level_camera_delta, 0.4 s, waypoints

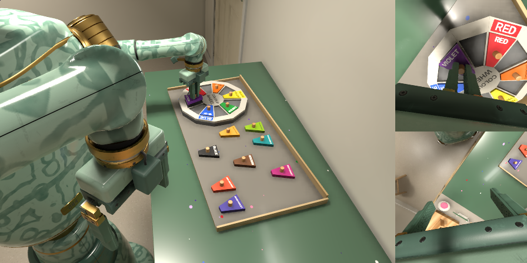R -93 371 247, 0 100 0, 51 0 86, 110. L -21 676 967, 0 100 1, 70 -1 71, 11. Base. Camera 749, -1 67 74, 100 1 0

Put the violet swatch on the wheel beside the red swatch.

R500500501500500501500 L500506498500500500489 B500500500
